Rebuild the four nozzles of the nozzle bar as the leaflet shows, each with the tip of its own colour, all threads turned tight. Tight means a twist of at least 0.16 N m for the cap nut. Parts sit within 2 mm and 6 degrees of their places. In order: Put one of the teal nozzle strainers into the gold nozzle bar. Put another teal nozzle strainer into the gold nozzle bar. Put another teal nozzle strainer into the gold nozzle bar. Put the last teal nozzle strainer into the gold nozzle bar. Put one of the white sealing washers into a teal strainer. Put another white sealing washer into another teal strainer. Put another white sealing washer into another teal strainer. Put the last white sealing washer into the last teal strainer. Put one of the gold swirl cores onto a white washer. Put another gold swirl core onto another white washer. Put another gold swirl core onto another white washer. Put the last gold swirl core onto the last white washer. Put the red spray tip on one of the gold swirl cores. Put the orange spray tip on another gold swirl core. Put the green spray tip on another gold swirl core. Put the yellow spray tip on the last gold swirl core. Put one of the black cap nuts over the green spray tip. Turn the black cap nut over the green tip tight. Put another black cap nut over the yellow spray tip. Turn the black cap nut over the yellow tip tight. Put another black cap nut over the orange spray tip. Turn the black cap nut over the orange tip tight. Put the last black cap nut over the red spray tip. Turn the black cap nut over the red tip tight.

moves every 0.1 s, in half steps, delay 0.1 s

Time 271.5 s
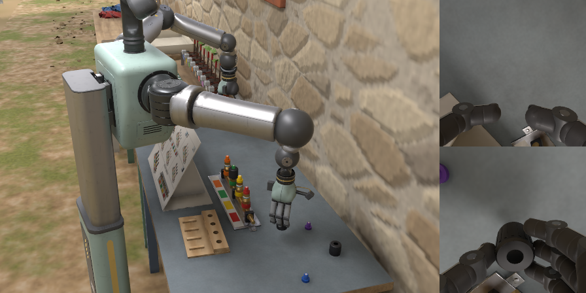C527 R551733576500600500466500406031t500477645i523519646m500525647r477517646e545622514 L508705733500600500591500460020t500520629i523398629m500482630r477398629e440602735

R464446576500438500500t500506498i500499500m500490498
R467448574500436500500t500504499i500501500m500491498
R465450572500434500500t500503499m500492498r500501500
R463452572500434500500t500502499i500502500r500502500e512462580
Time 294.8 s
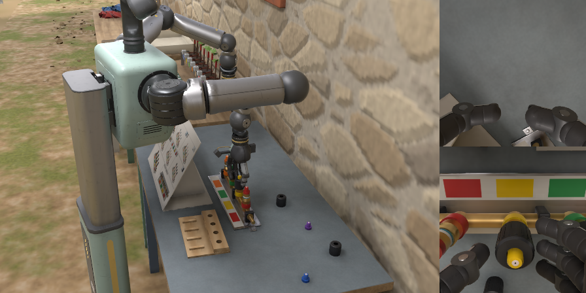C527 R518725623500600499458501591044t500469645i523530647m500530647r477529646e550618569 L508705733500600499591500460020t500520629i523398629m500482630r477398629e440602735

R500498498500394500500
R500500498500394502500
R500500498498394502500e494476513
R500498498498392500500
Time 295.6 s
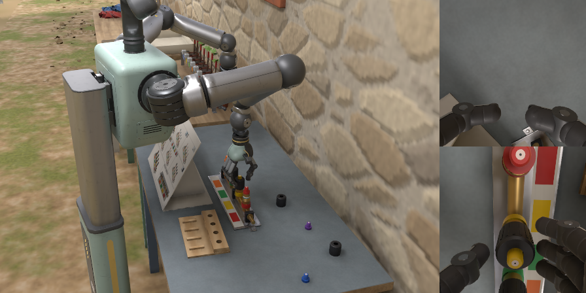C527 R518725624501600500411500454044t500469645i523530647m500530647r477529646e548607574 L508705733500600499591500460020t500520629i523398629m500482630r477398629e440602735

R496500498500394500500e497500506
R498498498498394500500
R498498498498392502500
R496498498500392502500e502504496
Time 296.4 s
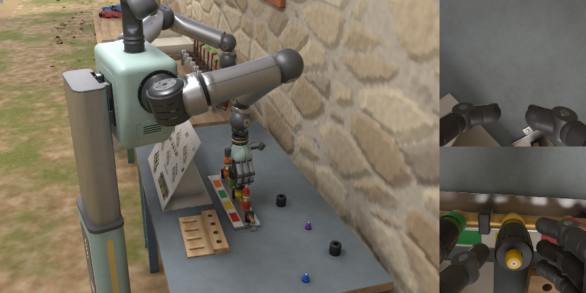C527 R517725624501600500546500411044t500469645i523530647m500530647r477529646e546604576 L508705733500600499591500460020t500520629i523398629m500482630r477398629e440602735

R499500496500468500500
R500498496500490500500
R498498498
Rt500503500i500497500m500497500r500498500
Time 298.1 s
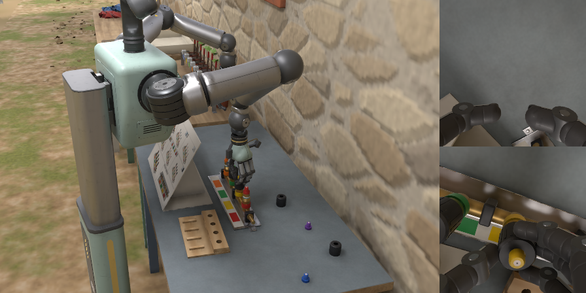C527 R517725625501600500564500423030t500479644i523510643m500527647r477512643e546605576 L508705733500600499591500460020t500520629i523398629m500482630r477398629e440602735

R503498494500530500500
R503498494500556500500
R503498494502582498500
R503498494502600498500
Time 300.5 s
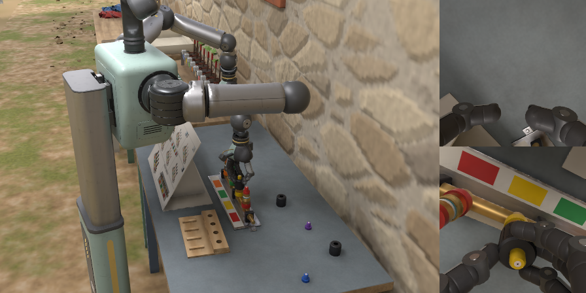C527 R518725623500600500431501572029t500480644i523508643m500527647r477512643e551624566 L508705733500600499591500460020t500520629i523398629m500482630r477398629e440603735

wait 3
Rt500516493m500481494
Rt500507498m500491498r500499500
Rt500499500m500500501r500501500
Ri500501500m500501500
Rr500501500
Rt500500499i500502500m500501499r500502500
Rt500498499i500504500m500502499r500503500
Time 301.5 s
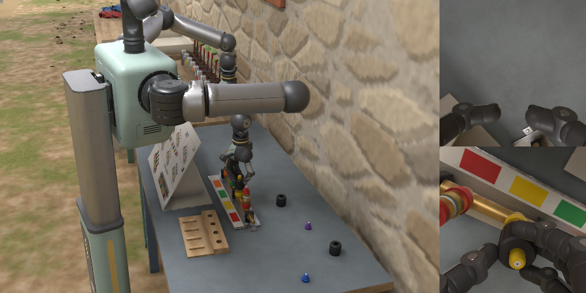C527 R518725623501600500428501569033t500478644i523509643m500529647r477513643e551624566 L508705733500600499591500460020t500520629i523398629m500482630r477398629e440603735

Rt500494500i500511502m500506500r500510501
Rt500488501i500522503m500508500r500518503
Rt500490501i500523503m500505500
Rt500494501i500514502m500501500r500510502
Ri500505501m500498500
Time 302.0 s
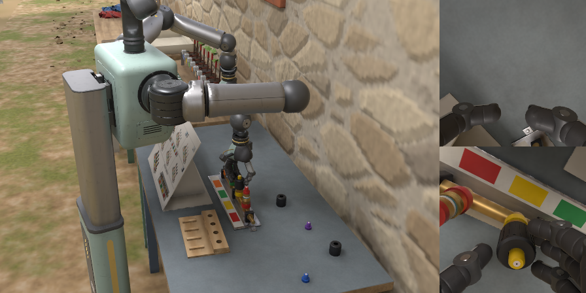C527 R518725623501600500428501569048t500470645i523526646m500535647r477527646e551624566 L508705733500600499591500460020t500520629i523398629m500482630r477398629e440603735

Rm500497499
R498492498i500499500m500497499
R498480498t500498500i500501500m500499500r500502500e500478500
R500462498r500503500e497450506
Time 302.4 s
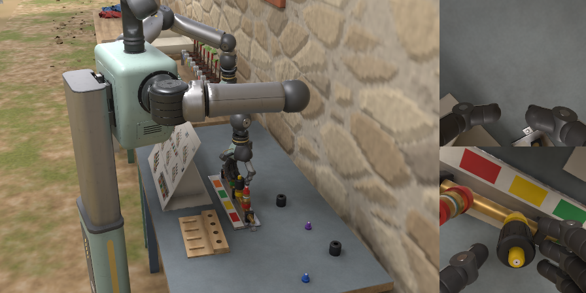C527 R518724623501600500428501569047t500468645i523532646m500532646r477530646e551623566 L508705733500600499591500460020t500520629i523398629m500482630r477398629e440603735

R500448498500498500500e495434505
R505450505500492500500
R514460518500486500500
R525478529500476500500
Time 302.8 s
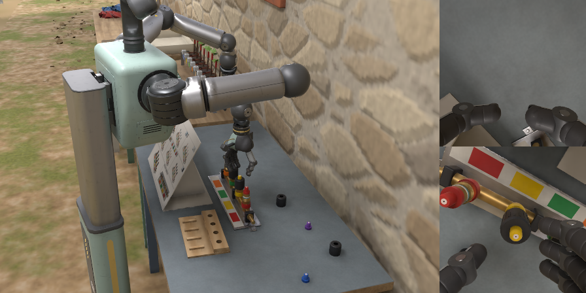C527 R519714624501600500425501566049t500466645i523532646m500533647r477533646e550612567 L508705733500600499591500460020t500520629i523398629m500482630r477398629e440602735

R534490538500470500500
R540504533500466502500
R548516520500462502500
R556528503500456500500e500504500
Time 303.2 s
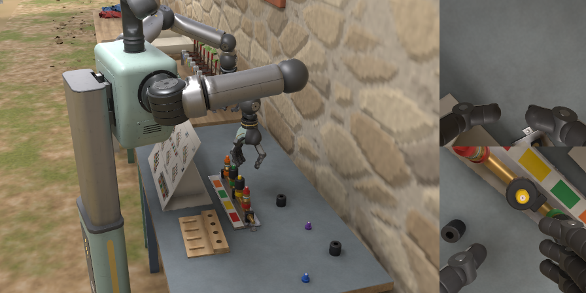C527 R527714632500600500412500547049t500466645i523533646m500533647r477533646e549610570 L508705734500600499591500460020t500520629i523398629m500482630r477398629e440602735

R562534492500448500500e503510492
R567540482500440500500e506520485
R570548474502436500500
R570552470502438500500
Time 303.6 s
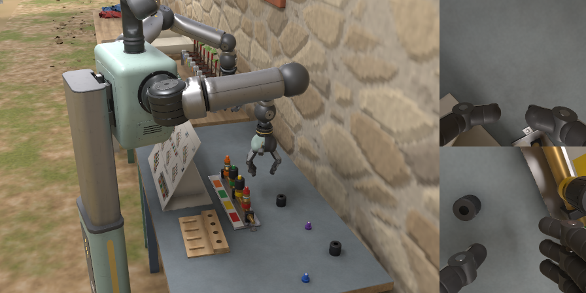C527 R541722630500600499400500508049t500466645i523533646m500533647r477533646e550612568 L508705733500600499591500460020t500520629i523398629m500482630r477398629e440603735

R568552470500442500500
R556548475500454500500
R539540481502470500500
R522528489502482500500
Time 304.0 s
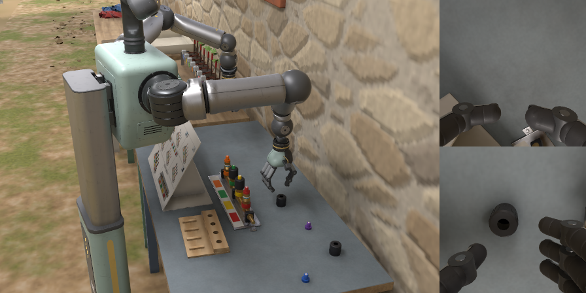C527 R555734625500600500405500470049t500466645i523533646m500533647r477533646e551616565 L508705733500600499591500460020t500520629i523398629m500482630r477398629e440603735

R509516495500492498500
R500508498500496498500
R498502498
hold
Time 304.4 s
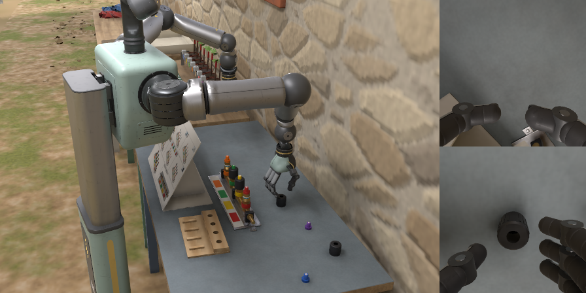C527 R557737624500600500407500464049t500466645i523533646m500533647r477533646e551619565 L508705733500600499591500460020t500520629i523398629m500482630r477398629e440603735

hold
R500504496
R500512496
R500524496500500502500
R500530496
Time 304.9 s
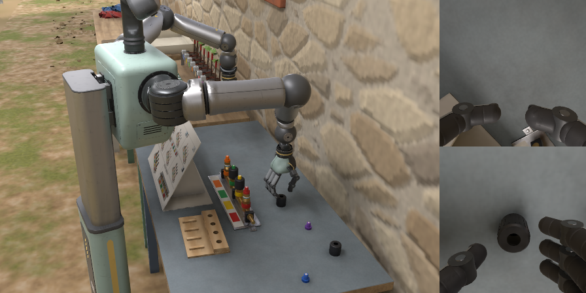C527 R557739624500600500407500464049t500466645i523533646m500533647r477533646e551620565 L508705733500600499591500460020t500520629i523398629m500482630r477398629e440603735

R498526498
R498518500
R498512498e500520504
R499508496e500522498
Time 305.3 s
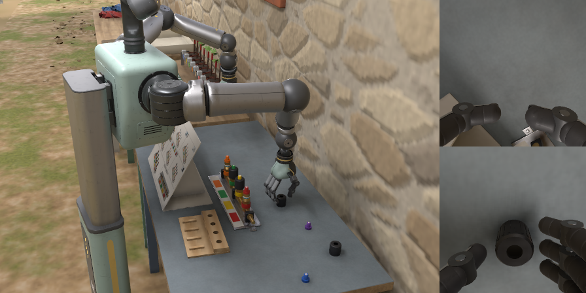C527 R558744624499600500407499464049t500466645i523533646m500533647r477533646e550624567 L508705733500600499591500460020t500520629i523398629m500482630r477398629e440603735

Re500516498
hold
hold
Rt500502500i500498500m500498500r500499500
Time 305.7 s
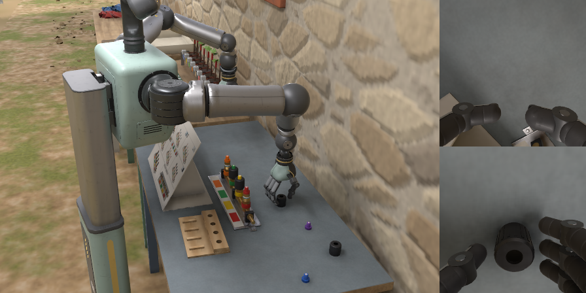C527 R558746623499600500407499464049t500466645i523533646m500533647r477533646e551626566 L508705733500600499591500460020t500520629i523398629m500482630r477398629e440602735

Rt500505500i500495500m500494500r500495500
Rt500509500i500492500m500491500r500492500
R498498498t500511500i500489500m500489500r500489500
Rt500505500i500495500m500494500r500495500
Rt500505500i500495500m500495500r500495500
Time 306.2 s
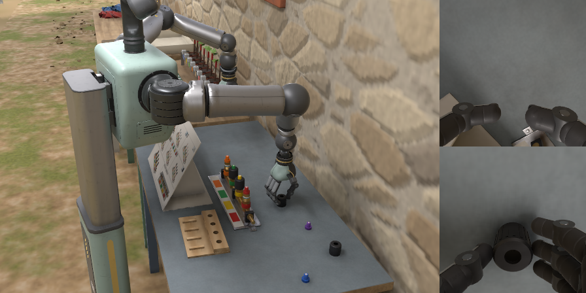C527 R558745623500600500407499464033t500474645i523524647m500524647r477525646e551626566 L508705733500600499591500460020t500520629i523398629m500482630r477398629e440602735

Rt500502499i500499500m500498499r500499500
Rt500507498i500497499m500495498r500498499
Rt500512496i500496499m500492498r500496499
Rt500513496i500495499m500491498r500495499
Ri500495499m500490497
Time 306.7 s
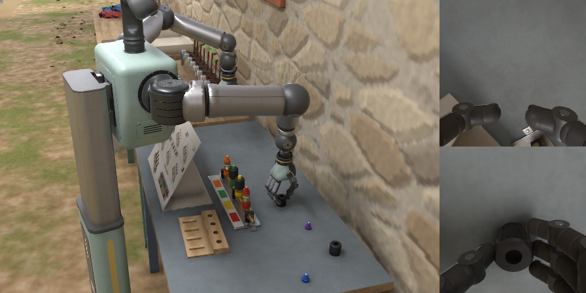C527 R558745623500600500407499464031t500476644i523521646m500524647r477522646e551626566 L508705733500600499591500460020t500520629i523398629m500482630r477398629e440602735

Rm500487497r500496499
hold
Rt500508498m500488497r500499500
Rt500507498m500489497
R498498498t500505499i500501500r500501500
R498488498r500501500
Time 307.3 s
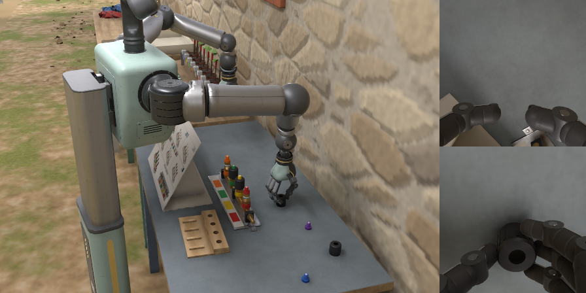C527 R558745623500600500407499464030t500479644i523516645m500526648r477517645e551626566 L508705733500600499591500460020t500520629i523398629m500482630r477398629e440602735

R496476500500496500500t500504499m500490497r500502500
R487460506500486500500i500501501m500489498
R476446513500476500500
R459440525500466500500m500489497
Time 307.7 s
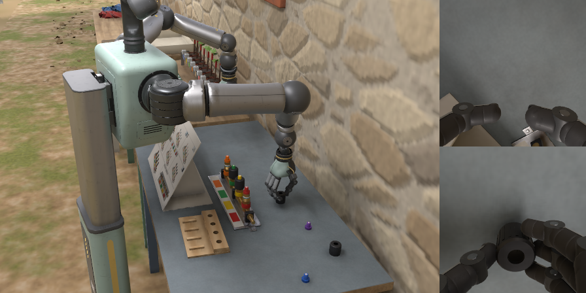C527 R556741624499600500409499459030t500478644i523517645m500526647r477518645e551623565 L508705733500600499591500460020t500520629i523398629m500482630r477398629e440602735

R445440536500454500500t500506499
R434442544500444500500
R428446547500438500500e479454558
R426452547500434500500m500491498
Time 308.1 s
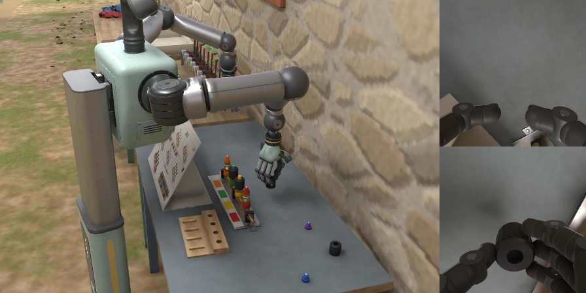C527 R545728632500600500427500432030t500477645i523518646m500525647r477519645e549614571 L508705733500600499591500460020t500520629i523398629m500482630r477398629e440602735

R428456547500434500500t500506498m500492498
R428456547500434500500t500505499i500501500r500501501
R426456547500434502500t500504499
R425456551500434502500m500492498
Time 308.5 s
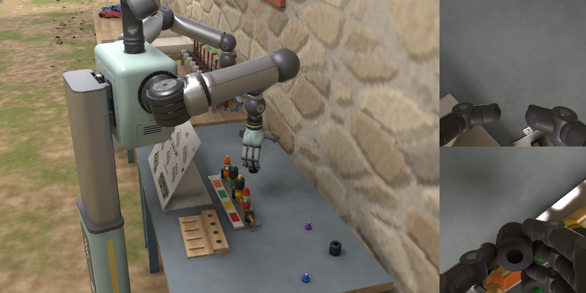C527 R529718643501600500469500405031t500477645i523518646m500525647r477519645e544604583 L508705733500600499591500460020t500520629i523398629m500482630r477398629e440603735

R423458551500436502500
R423464551500444500500t500504499i500501500
R430474546500454500500e453474557
R443490535500466500500m500493498e462490548
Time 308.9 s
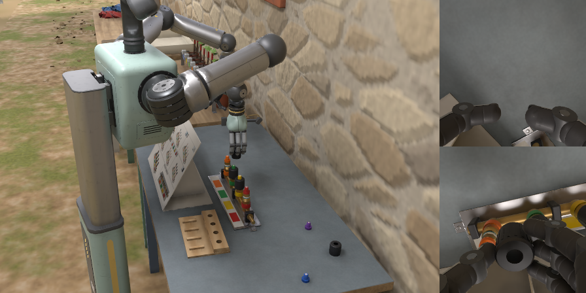C527 R513709655500600500516500401031t500477645i523519646m500525647r477520646e535597596 L508705733500600499591500460020t500520629i523398629m500482630r477398629e440603735

R461502523500478500500e473504535
R478512511502488502500e488508519
R494512503e495510511
R498506498502498500500m500491498e497506506
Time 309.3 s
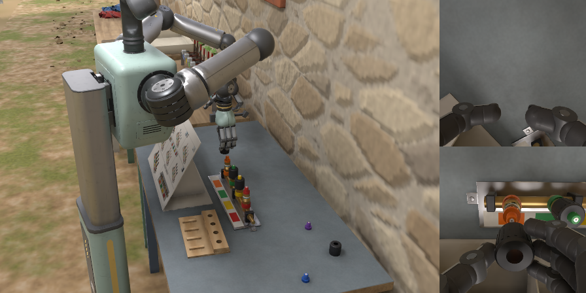C527 R503709662500600500535500406031t500477645i523519646m500525647r477520646e528596604 L508705733500600499591500460020t500520629i523398629m500482630r477398629e440602735

Re500506504
hold
hold
R506506501498500498500m500493498
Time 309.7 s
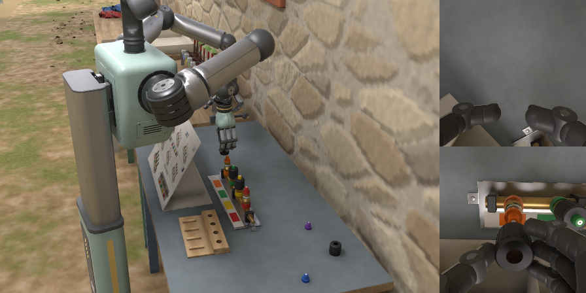C527 R503710662500600500536500407031t500476645i523519646m500525647r477520646e528597604 L508705733500600499591500460020t500520629i523398629m500482630r477398629e440602735

R514514504496500498500
R512526501
R508536499498500498500
R502540498m500491498
